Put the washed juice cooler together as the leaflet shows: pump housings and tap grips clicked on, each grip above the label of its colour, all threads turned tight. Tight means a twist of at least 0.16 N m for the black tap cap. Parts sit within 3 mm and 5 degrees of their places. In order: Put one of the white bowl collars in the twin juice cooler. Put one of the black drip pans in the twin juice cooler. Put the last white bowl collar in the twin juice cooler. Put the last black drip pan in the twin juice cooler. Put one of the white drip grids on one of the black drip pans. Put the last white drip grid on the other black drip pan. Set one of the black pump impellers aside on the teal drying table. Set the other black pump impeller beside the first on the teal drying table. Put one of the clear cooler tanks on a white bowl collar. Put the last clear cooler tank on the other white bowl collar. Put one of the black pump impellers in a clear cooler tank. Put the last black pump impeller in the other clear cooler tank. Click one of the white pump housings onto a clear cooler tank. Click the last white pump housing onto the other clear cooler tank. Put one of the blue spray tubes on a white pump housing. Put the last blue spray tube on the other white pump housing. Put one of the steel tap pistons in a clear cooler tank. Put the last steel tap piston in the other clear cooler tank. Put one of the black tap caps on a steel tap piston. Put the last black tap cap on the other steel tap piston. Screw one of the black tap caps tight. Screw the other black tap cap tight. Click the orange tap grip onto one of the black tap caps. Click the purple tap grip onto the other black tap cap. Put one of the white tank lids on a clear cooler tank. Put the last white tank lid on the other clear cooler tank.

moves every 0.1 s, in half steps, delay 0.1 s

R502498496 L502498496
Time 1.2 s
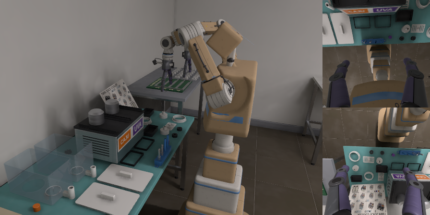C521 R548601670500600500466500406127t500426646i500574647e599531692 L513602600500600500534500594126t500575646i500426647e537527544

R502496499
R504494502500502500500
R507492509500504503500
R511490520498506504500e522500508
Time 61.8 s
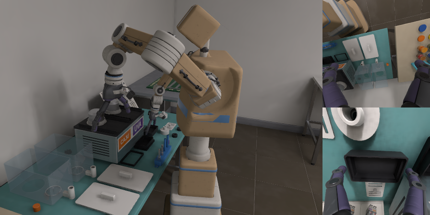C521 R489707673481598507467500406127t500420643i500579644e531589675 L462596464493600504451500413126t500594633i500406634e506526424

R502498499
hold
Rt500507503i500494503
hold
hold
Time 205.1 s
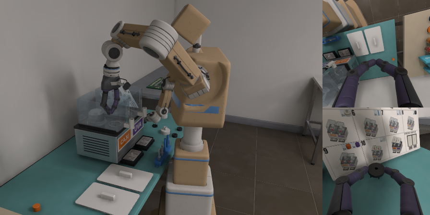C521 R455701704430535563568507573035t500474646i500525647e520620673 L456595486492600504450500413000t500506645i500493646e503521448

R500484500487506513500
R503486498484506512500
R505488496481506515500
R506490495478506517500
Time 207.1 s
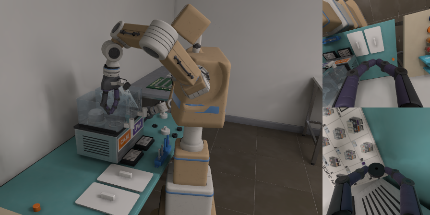C521 R463693695421549536524580445035t500474646i500526647e538611689 L456595486492600504450500413000t500506645i500493646e503521448

R511504488448522515500
R511504488452520513500
R510504490455518510500
R511504491459518510500e504492505
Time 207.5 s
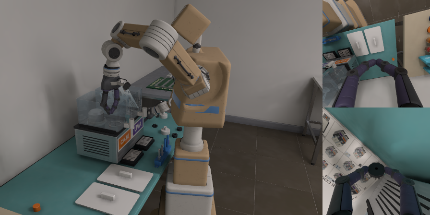C521 R465695692421554530506555417035t500474646i500526647e541610690 L456595486492600504450500413000t500506645i500493646e503521448

R509504493462518510500
R507502492465516507500
R508502491468514505500
R508506494471514505500
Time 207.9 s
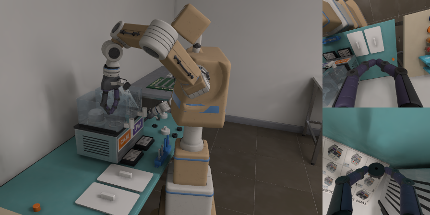C521 R467697690421556524492529405035t500474646i500526647e542609691 L456595486492600504450500413000t500506645i500493646e503521448

R506510495474514506500
R505520496474516506500
R503524498477516506500
R502524499481514505500
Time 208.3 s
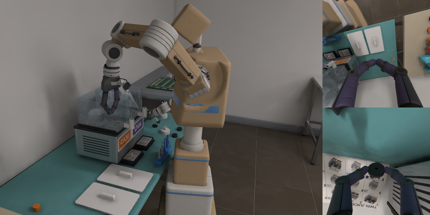C521 R468701690421558522480509403035t500474646i500525647e543610690 L456595486492600504450500413000t500506645i500493646e503521448

R502516499488510504500
R503508500494506502500
hold
hold
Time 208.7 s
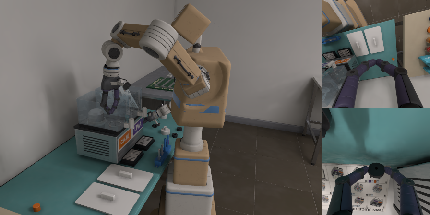C521 R468704690421557522473501404035t500474646i500525647e544614688 L456595486492600504450500413000t500506645i500493646e503521448

R502496499500500500500
R502498499
R502504499
R502508496499500498500
R502512496
R500512497497500500500
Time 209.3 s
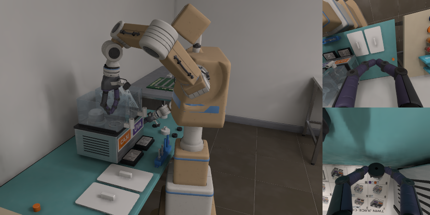C521 R468705690422558522473500404035t500474646i500525647e543615687 L456595486492600504450500413000t500506645i500493646e503521448

R502506499499500498500
hold
R503496500500500500500
hold
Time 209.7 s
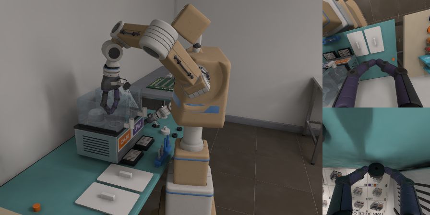C521 R468707689422559521473500404035t500474646i500525647e543616686 L456595486492600504450500413000t500506645i500493646e503521448

hold
Rt500504499i500493498
Rt500501500i500498500
Rt500499500i500501500
Rt500497500i500503500
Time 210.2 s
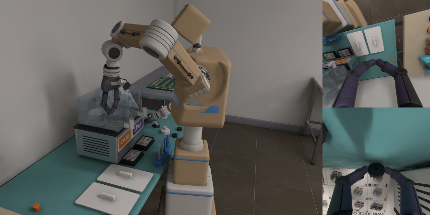C521 R468707689422559521473499404036t500474646i500526647e543616686 L456595486492600504450500413000t500506645i500493646e503521448

Rt500495500i500505500
Rt500489500i500512500
Rt500491500i500509500
hold
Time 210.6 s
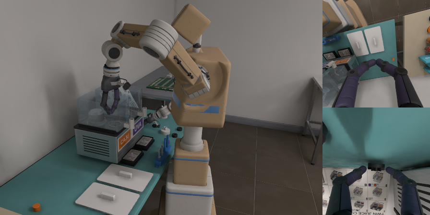C521 R468707689422559521473499404052t500466646i500534647e543616686 L456595486492600504450500413000t500506645i500493646e503521448

hold
hold
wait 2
R500476500498498491500t500502499i500496499
R499456498501496482500t500506499i500491498
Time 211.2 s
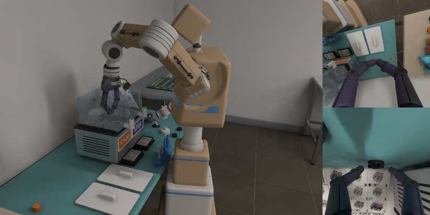C521 R468707689422559521473500404059t500462646i500537647e543616686 L456595486492600504450500413000t500506645i500493646e503521448

R499460498509488475500t500502500i500497500
R497476500514478473500t500505500i500493499
R496484501519470469500t500499501i500503501
R496484501522466467500
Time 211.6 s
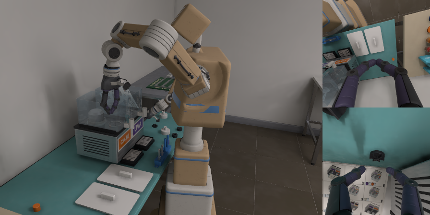C521 R467701689431570519482509402049t500466646i500532646e542605694 L456595486492600504450500413000t500506645i500493646e503521448

R497482502523462464500t500498500
R496482501520458461500
R496482501519454459500 Li500504499
R496480501520448458500
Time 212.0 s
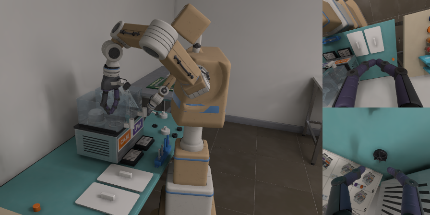C521 R467699690446583514514525404052t500465646i500534647e538596697 L456595486492600504450500413000t500506645i500493646e503521448

R496484501519446462500e451478496
R496488501517442464500e448486490 Li500504498
R498494501516440469500e454494488
R500498497513438472500
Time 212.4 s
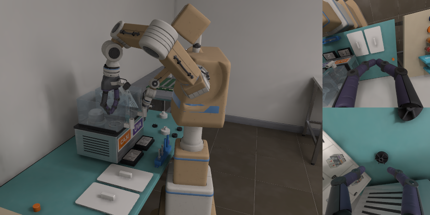C521 R466696690466593509557528423053t500465646i500534647e529592697 L456595486492600504450500413000t500507645i500493646e503521448

R499498498511436476500
R499498498510436477500
R499498498507436477500
R499498498505436478500
